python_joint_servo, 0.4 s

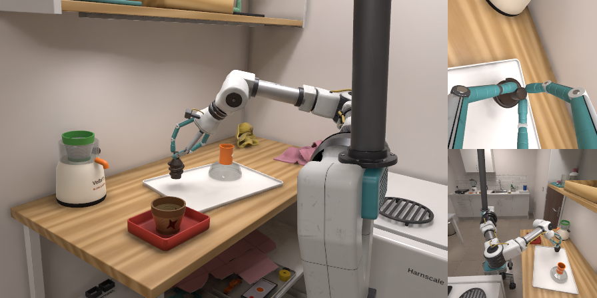R joints 118 82 -100 109 -104 62 -90, 636 -395 123, 67 1 -74, 38 -86 33, 16, tips 0 -16 199, 10 6 198, -13 8 199. Torso joints 256. Base. Camera -51 649 533, 42 -86 -30, -89 -46 6
arm.servo_j([2.052, 1.434, -1.745, 1.901, -1.814, 1.075, -1.570])
arm.gripper.move(0.016)
arm.move_thumb(0.000, -0.016, 0.199)
arm.move_index(0.010, 0.006, 0.198)
arm.move_middle(-0.013, 0.008, 0.199)
torso.move(0.256)
base.move(0.000, 0.000, 0.000)

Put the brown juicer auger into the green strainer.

arm.servo_j([2.149, 1.327, -1.664, 1.887, -1.743, 1.175, -1.564])
arm.gripper.move(0.001)
arm.move_thumb(0.000, -0.006, 0.195)
arm.move_index(0.001, 0.001, 0.194)
arm.move_middle(0.000, -0.003, 0.193)
torso.move(0.258)
